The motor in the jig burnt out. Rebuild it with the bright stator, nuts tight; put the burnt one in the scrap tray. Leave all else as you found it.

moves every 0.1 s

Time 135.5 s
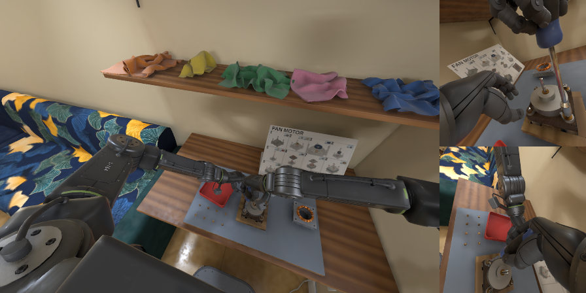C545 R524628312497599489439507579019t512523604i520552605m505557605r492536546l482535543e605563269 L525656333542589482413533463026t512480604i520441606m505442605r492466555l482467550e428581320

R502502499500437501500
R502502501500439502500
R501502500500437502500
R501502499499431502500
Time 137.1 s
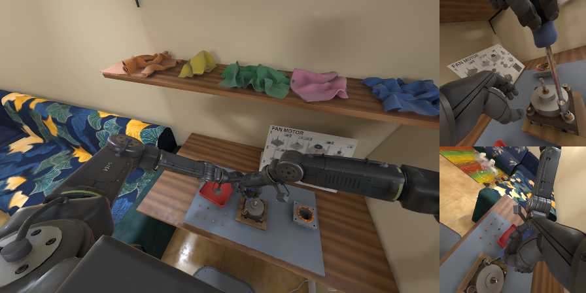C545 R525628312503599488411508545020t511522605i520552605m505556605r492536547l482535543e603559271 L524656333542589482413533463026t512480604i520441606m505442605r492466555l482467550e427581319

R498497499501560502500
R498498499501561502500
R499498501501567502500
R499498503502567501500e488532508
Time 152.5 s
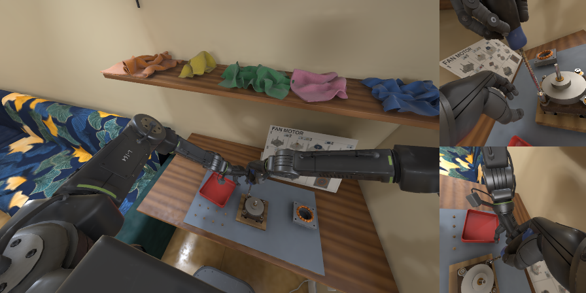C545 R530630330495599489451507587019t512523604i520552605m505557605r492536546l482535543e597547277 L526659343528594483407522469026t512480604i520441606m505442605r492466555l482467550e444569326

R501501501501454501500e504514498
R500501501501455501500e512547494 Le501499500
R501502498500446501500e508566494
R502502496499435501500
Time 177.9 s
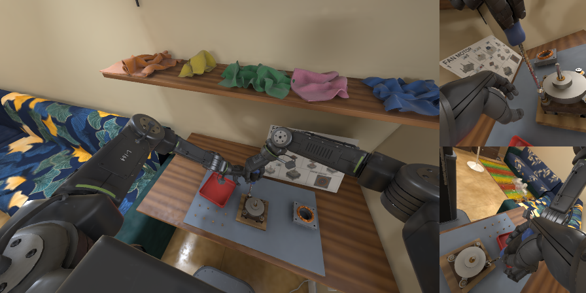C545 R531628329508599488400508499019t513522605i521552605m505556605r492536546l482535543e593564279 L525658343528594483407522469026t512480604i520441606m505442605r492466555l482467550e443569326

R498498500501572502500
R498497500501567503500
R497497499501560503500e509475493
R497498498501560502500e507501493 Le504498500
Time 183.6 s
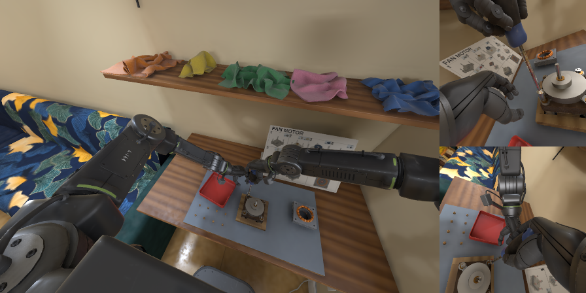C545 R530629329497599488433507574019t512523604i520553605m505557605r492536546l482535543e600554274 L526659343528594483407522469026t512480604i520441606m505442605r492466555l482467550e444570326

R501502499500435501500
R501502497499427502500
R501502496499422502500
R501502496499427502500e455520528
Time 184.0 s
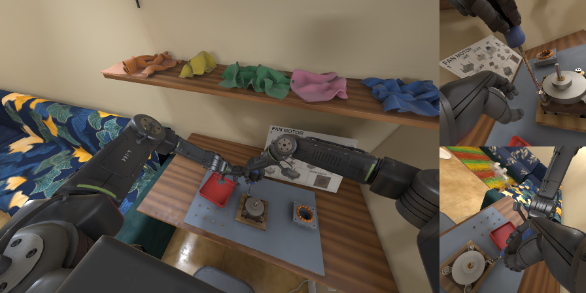C545 R531629330506599489401507508019t512523604i520553605m505557605r492536546l482535543e595566278 L525659343528594483407522469026t512480604i520441606m505442605r492466555l482467550e444570326

R500501497499437502500e454508528
R500500498499458501500
R499497498499481501500
R499496498500502500500
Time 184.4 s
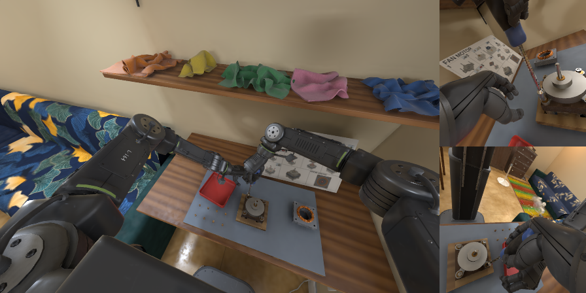C545 R531628329511599492411506455020t512522604i520552605m505556605r492536546l482535543e584567284 L526659343528594483407522469026t512480604i520441606m505442605r492466555l482467550e444569326

R499496498500517500500
R500496498500534500500e525494486
R499497499500552500500e535490479
R499498500501566501500
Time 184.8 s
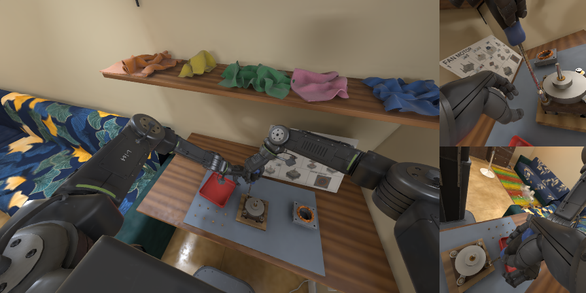C545 R531628329509599490401507485020t512522604i520552605m505556605r492536546l482535543e590565280 L525658343528594483407522469026t512480604i520441606m505442605r492466555l482467550e443569326

R499499500501573501500e536473476
R499498500501571502500
R498497499501566503500e514464490
R497498498501560503500e510487492 Le502500500
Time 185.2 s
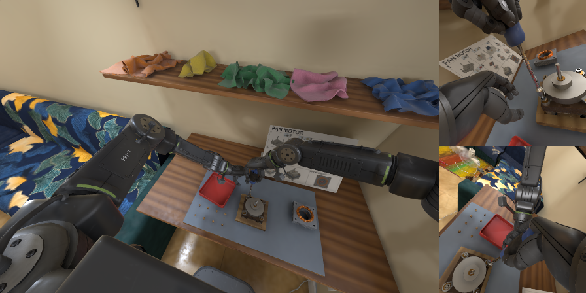C545 R530628330500599487420508560020t512522604i520552605m505556605r492536546l482535543e600556274 L525659343528594483407522469026t512480604i520441606m505442605r492466555l482467550e443569326

R497498499501562502500e510524489
R498498501501567501500e504532495
R500497504503564501500
R501496504503553501500
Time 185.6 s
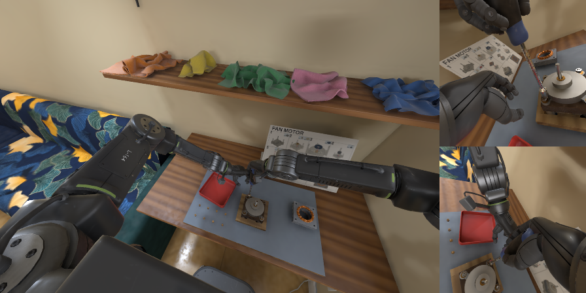C545 R530628329490599490477507597020t512522604i520552605m505557605r492536547l482535543e601562272 L525659343528594483407522469026t512480604i520441606m505442605r492466555l482467550e443569326

R500497502503535500500
hold
hold
hold
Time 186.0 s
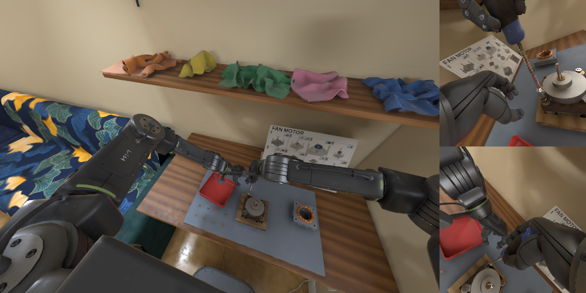C545 R530627331488599496507505600020t512522604i520552605m505557605r492536547l482535543e599565274 L526658343528594483407522469026t512480604i520441606m505442605r492466555l482467550e444569326

hold
hold
hold
R500501498499500501500
R499502498
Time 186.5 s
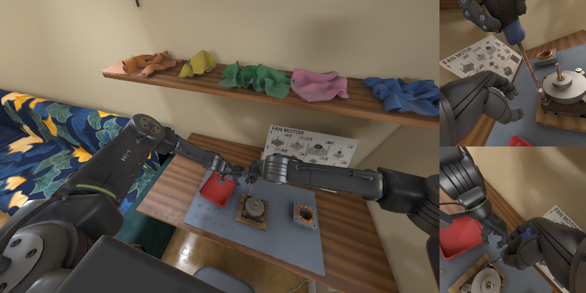C545 R530627330488599495507505600020t512522604i520552605m505557605r492536547l482535543e599565274 L525658343528594483407522469026t512480604i520441606m505442605r492466555l482467550e443569326

R500504498
R500504499500499500500
R500503499500492500500t501509498i500499500
R499502498500482500500
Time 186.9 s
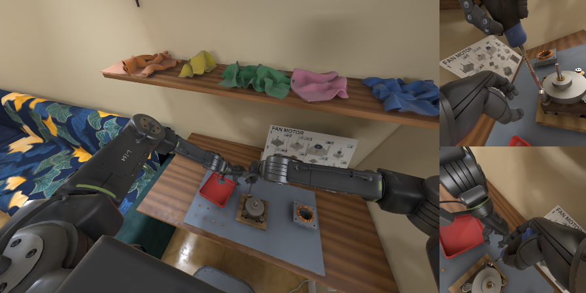C545 R530628330488599495503506600020t512522604i520552605m505557605r492536546l482535543e599566274 L525658343528594483407522469026t512480604i520441606m505442605r492466555l482467550e443569326

R499502497500463500500e509486494
R500503496499445500500
R501502496499437501500e502471501
R502502498500437501500
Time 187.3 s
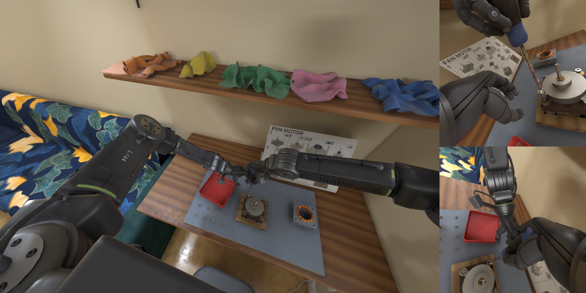C545 R530629329494599487448508585019t512523604i520552605m505557605r492536546l482535543e602560273 L525659343528594483407522469026t512480604i520441606m505442605r492466555l482467550e444570326

R502502500501438502500
R501502500500434502500
R501502498499427502500
R501502496499422502500
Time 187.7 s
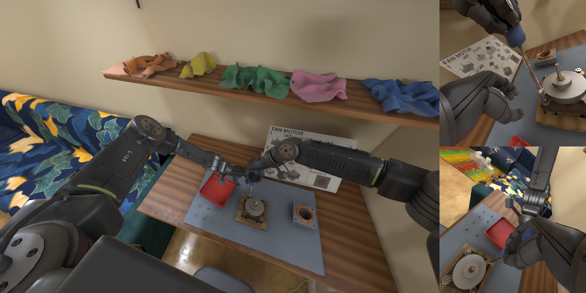C545 R531629330505599487404508528019t513523604i520552605m505557605r492536546l482535543e598563275 L525659343528594483407522469026t512480604i520441606m505442605r492466555l482467550e444570326

R501502496499423503500e456521528
R500501497499433502500e455510527
R499500498499449501500e460501524
R499498498499472501500
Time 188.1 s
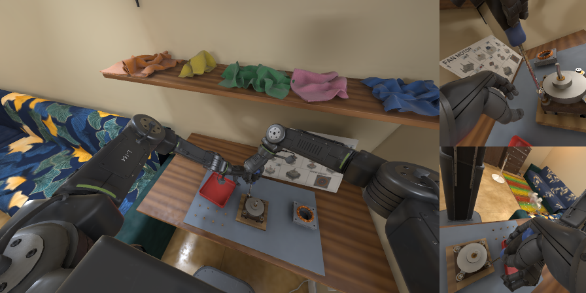C545 R531628329511599492409507459020t513522604i520552605m505556605r492536546l482535543e586567283 L526659343528594483407522469026t512480604i520441606m505442605r492466555l482467550e444569326

R500497498499493500500
R500496498499512500500
R500496498500527500500e519495490
R499497499500545500500e531492482
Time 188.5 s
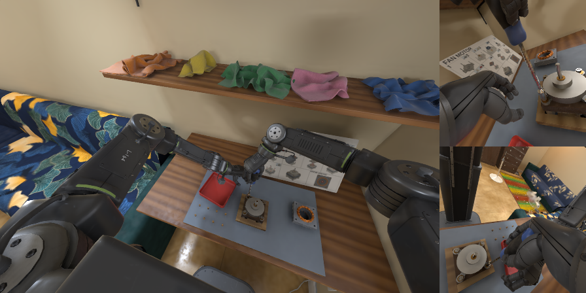C545 R531628328510599490404507471020t513522604i520552605m505556605r492536546l482535543e586566283 L525659343528594483407522469026t512480604i520441606m505442605r492466555l482467550e443569325

R499498499501560500500
R499498500501571501500e538478476
R499498500501573501500
R498497499501568502500
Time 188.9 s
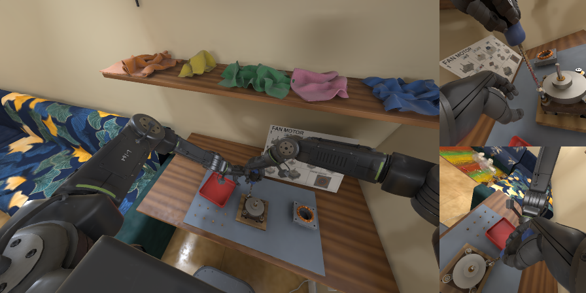C545 R530628329502599486411509545020t513522604i520552605m505556605r492536546l482535543e598559276 L525658343528594483407522469026t512480604i520441606m505442605r492466555l482467550e443569326

R497497498501561503500e510470492
R497498498501559502500e509498492 Le503499500
R498499500501562502500
R499498503502564502500
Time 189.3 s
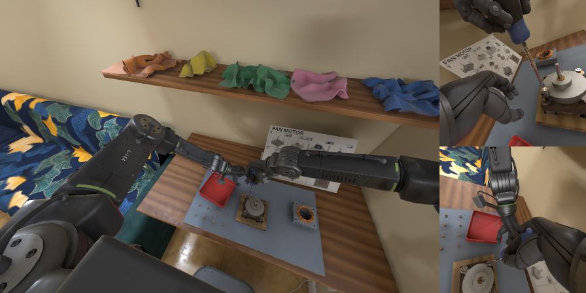C545 R530628329492599487459508591020t512522604i520552605m505556605r492536546l482535543e601555273 L525659343528594483407522469026t512480604i520441606m505442605r492466555l482467550e444569326

R501497504503558501500
R500497503503545501500
R500498501502527500500
hold
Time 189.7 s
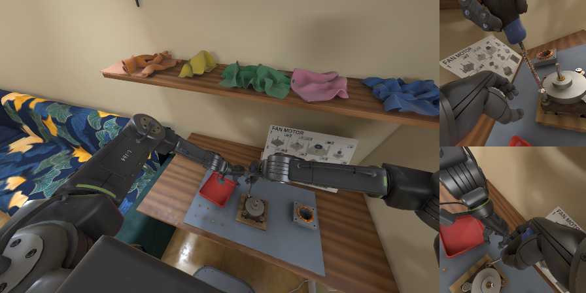C545 R530627330487599495505506600020t512522604i520552605m505556605r492536546l482535543e600561274 L525658343528594483407522469026t512480604i520441606m505442605r492466555l482467550e444569326

R500499499
hold
hold
R499500499
R498502500501500500500
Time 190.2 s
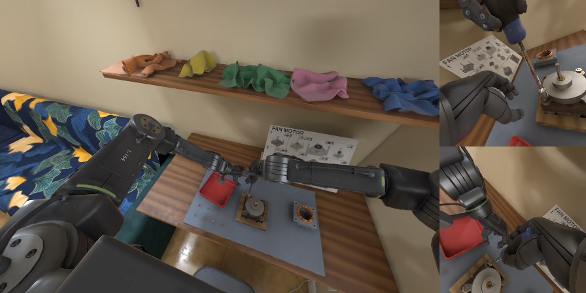C545 R530627330487599495507506600020t512522604i520552605m505556605r492536546l482535543e599562275 L525658343528594483407522469026t512480604i520441606m505442605r492466555l482467550e443569326

R498503500t499509498
R498504499501499500500
R499502499500493500500
R499501498500483500500
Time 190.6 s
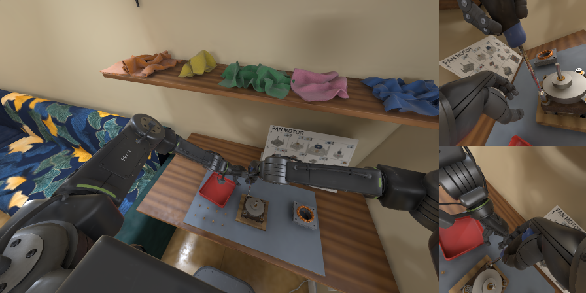C545 R529628331487599496506505600020t512522604i520552605m505556605r492536546l482535543e599563275 L525658343528594483407522469026t512480604i520441606m505442605r492466555l482467550e444569326

R500501496500463499500e510485493
R500502495499445500500e506469498
R501502495499438500500
R503501497500441501500
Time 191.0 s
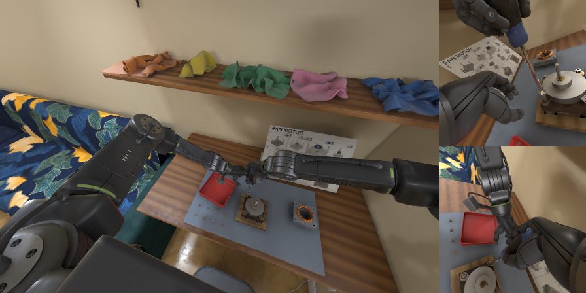C545 R529629329493599489456507590019t512523604i520552605m505557605r492536546l482535543e600555274 L525659343528594483407522469026t512480604i520441606m505442605r492466555l482467550e444569326

R503501499501445501500e499508501
R502501499501441502500e497539501
R502501497500433502500
R503501496499426502500
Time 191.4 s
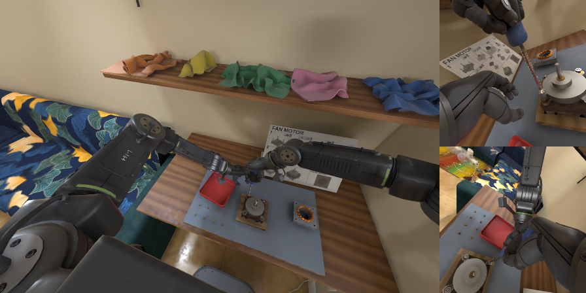C545 R530628329501599487411507545019t513523604i520552605m505557605r492536546l482535543e600561275 L526658343528594483407522469026t512480604i520441606m505442605r492466555l482467550e444569326

R503501496499423502500
R501501497499429502500
R500500497499441502500e456504527
R500499497499463501500
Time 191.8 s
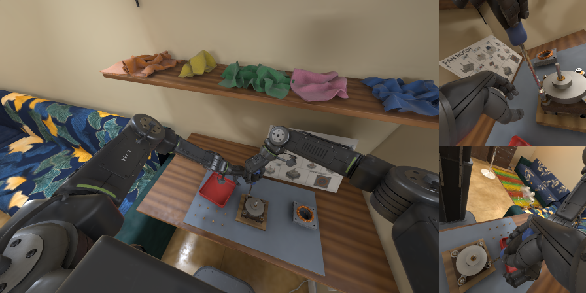C545 R531628328509599491405506468020t512522604i520552605m505556605r492536546l482535543e588568282 L525659343528594483407522469026t512480604i520441606m505442605r492466555l482467550e444569326

R500496498499485500500
R500496498500505500500e503494499
R499495498500520500500e513494494
R499496499500538500500e527494484
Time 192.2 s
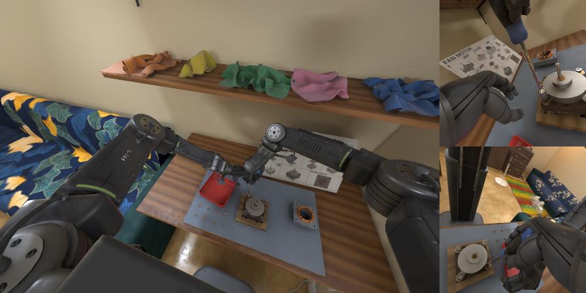C545 R531628328510599491407506463020t512522604i520552605m505556605r492536546l482535543e586566283 L526659343528594483407522469026t512480604i520441606m505442605r492466555l482467550e444569325

R498498499500555500500e535490479
R497499500500568500500
R497498500501574501500e534470477
R497497501501570502500
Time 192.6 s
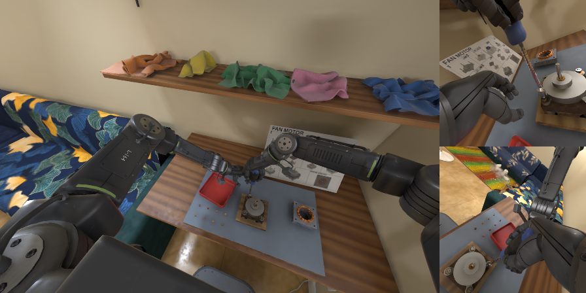C545 R530628329504599486404508528020t512522604i520552605m505556605r492536546l482535543e597561276 L525659343528594483407522469026t512480604i520441606m505442605r492466555l482467550e443569326

R497497500502563503500
R496498499501556503500e503478497
R496498499501558502500e505506496
R497498501501563502500
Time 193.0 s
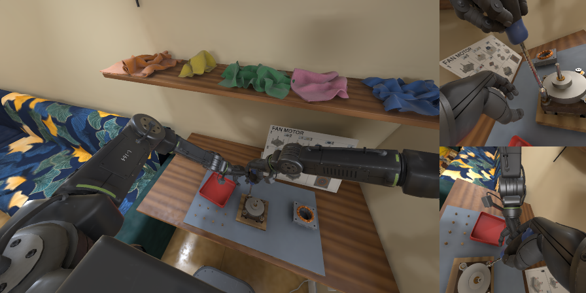C545 R530627329494599487444507582020t512522604i520552605m505556605r492536546l482535543e600551274 L526658343528594483407522469026t512480604i520441606m505442605r492466555l482467550e444569326

R500497504502562501500
R501496505503553501500
R500497504503536500500
hold
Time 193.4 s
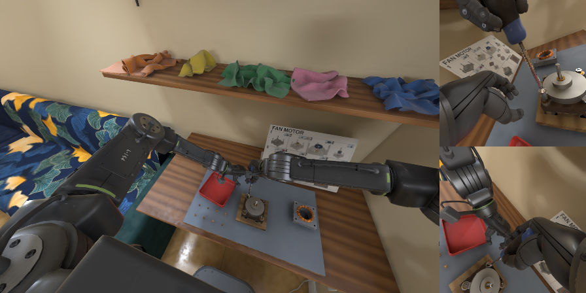C545 R529626330487599494496506600020t512522604i520552605m505556605r492536546l482535543e599559275 L525658343528594483407522469026t512480604i520441606m505442605r492466555l482467550e443569326

R499499500501508500500
hold
hold
R501499498
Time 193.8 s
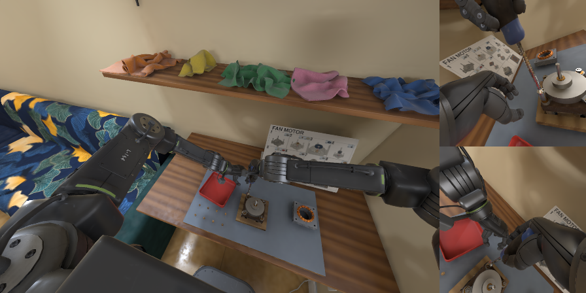C545 R529626331487599497507504600020t512522604i520552605m505556605r492536546l482535543e598560275 L525658343528594483407522469026t512480604i520441606m505442605r492466555l482467550e443569326

R501500498
R501501498
R501503498
R501504498
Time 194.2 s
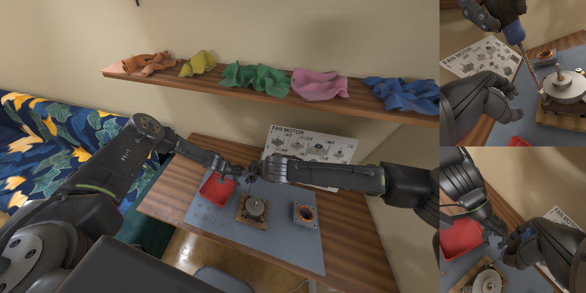C545 R529627330487599496507505600020t512522604i520552605m505556605r492536546l482535543e599560275 L525658343528594483407522469026t512480604i520441606m505442605r492466555l482467550e443569326

R500503498500497500500t501510498
R500502498500490500500e501496499
R500501497500477500500
R500502496499457500500
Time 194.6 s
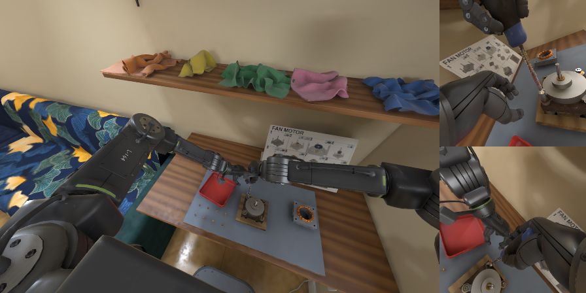C545 R529628330488599495498505600019t512522604i520552605m505556605r492536546l482535543e599560275 L525658343528594483407522469026t512480604i520441606m505442605r492466555l482467550e444569326

R500502495499443500500e503469498 Le503499500
R501501496499440501500e496466503
R502501498501444501500e496485503
R501501500501448501500e500517500
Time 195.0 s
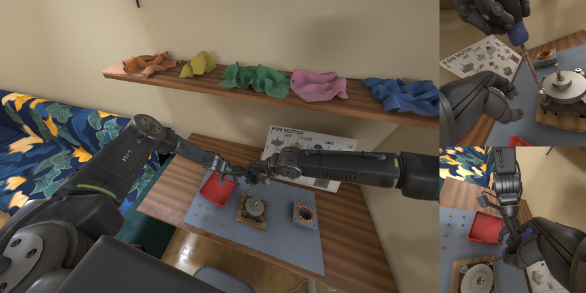C545 R530629329494599488440506579019t512523604i520552605m505557605r492536546l482535543e600551275 L525659343528594483407522469026t512480604i520441606m505442605r492466555l482467550e444569326

R501501499500442501500
R502501496499434501500
R503501495499426502500
R502501495498423503500e459526526
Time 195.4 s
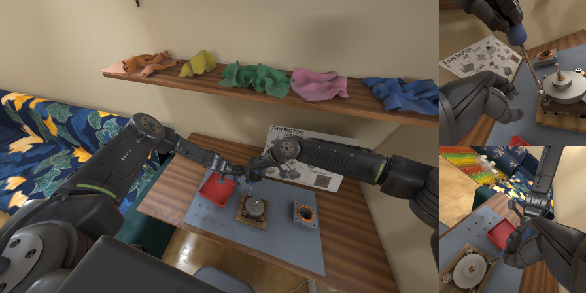C545 R531628329504599487403507523019t513523604i520552605m505557605r492536546l482535543e597563276 L525658343528594483407522469026t512480604i520441606m505442605r492466555l482467550e444569326

R501501496498430503500e453507530
R501501497498442502500e454491528
R500500498499462501500i499497499
hold
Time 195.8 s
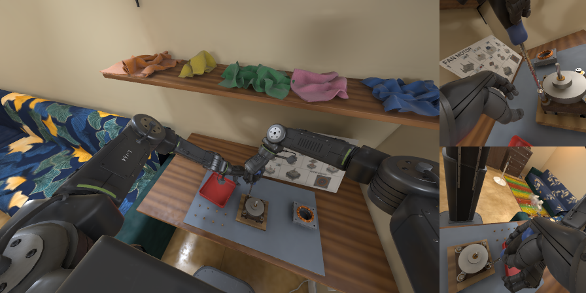C545 R532628328510599491410505457019t512522605i520551605m505556605r492536546l482535543e585563284 L526659343528594483407522469026t512480604i520441606m505442605r492466555l482467550e444569326

hold
R500501497499497500500
hold
R500501498
